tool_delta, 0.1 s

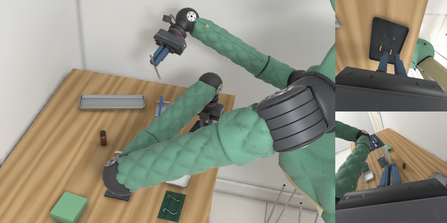R -19 945 1451, -55 43 -71, -80 -4 60, 7. L 179 1206 1392, 0 100 0, 91 0 -41, 18. Camera 2053, 2 63 78, 100 -3 0

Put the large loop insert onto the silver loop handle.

R521503499496512505493 L500500500
